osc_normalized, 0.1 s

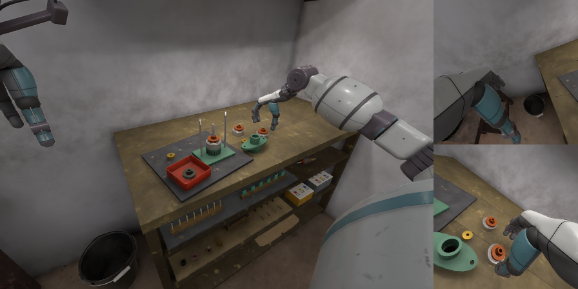R 542 -826 76, 3 0 -100, 96 -28 3, 76, tips 21 10 153, 34 106 155, 9 106 154. L 721 -109 283, 0 0 -100, -100 0 0, 119, tips 22 14 152, 30 -130 154, 6 -130 154. Camera 234 -71 448, 52 -67 -53, -79 -61 0

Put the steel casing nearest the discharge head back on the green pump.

[0.000, 0.010, -0.037, 0.000, 0.000, 0.000, -0.29, 0.000, 0.000, 0.000, 0.000, 0.000, 0.000, 0.000, 0.000, 0.000, 0.000, 0.000, 0.000, 0.000, 0.000, 0.000, -1.00, 0.000, 0.000, 0.000, 0.000, 0.000, 0.000, 0.000, 0.000, 0.000]
